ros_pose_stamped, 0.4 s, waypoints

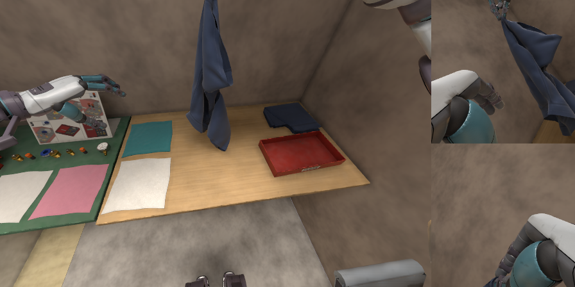R 704 -58 685, 41 29 -87, 71 50 50, 0, tips 21 45 153, 26 62 154, 9 55 79. L 580 283 406, 45 -38 -81, -57 58 -59, 99, tips 21 2 154, 30 -117 155, 6 -118 155. Base. Camera 158 -9 695, 64 -7 -77, -12 -99 0
right_pose: {position: {x: 0.7037, y: -0.0582, z: 0.6855}, orientation: {x: 0.443, y: 0.859, z: 0.228, w: 0.118}}
right_gripper: {position: 0.0000}
right_thumb: {thumb_x: 0.0211, thumb_y: 0.0454, thumb_z: 0.1529}
right_index: {index_x: 0.0260, index_y: 0.0624, index_z: 0.1544}
right_middle: {middle_x: 0.0086, middle_y: 0.0554, middle_z: 0.0787}
left_pose: {position: {x: 0.5802, y: 0.2825, z: 0.4055}, orientation: {x: -0.369, y: 0.877, z: -0.275, w: 0.140}}
left_gripper: {position: 0.0992}
left_thumb: {thumb_x: 0.0213, thumb_y: 0.0021, thumb_z: 0.1536}
left_index: {index_x: 0.0297, index_y: -0.1173, index_z: 0.1548}
left_middle: {middle_x: 0.0060, middle_y: -0.1178, middle_z: 0.1546}
base: {forward: 0.0000, left: 0.0000, turn_left: 0.000}

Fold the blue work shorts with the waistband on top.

right_pose: {position: {x: 0.7035, y: -0.0582, z: 0.6863}, orientation: {x: 0.443, y: 0.859, z: 0.228, w: 0.118}}
right_thumb: {thumb_x: 0.0253, thumb_y: 0.0752, thumb_z: 0.1409}
right_index: {index_x: 0.0304, index_y: 0.0351, index_z: 0.1408}
right_middle: {middle_x: 0.0086, middle_y: 0.0555, middle_z: 0.0786}
left_pose: {position: {x: 0.5866, y: 0.2645, z: 0.3966}, orientation: {x: -0.270, y: 0.895, z: -0.295, w: 0.199}}
left_gripper: {position: 0.0880}
left_thumb: {thumb_x: 0.0215, thumb_y: -0.0077, thumb_z: 0.1546}
left_index: {index_x: 0.0297, index_y: -0.1104, index_z: 0.1558}
left_middle: {middle_x: 0.0061, middle_y: -0.1122, middle_z: 0.1546}
base: {forward: -0.0001, left: -0.0001, turn_left: 0.000}
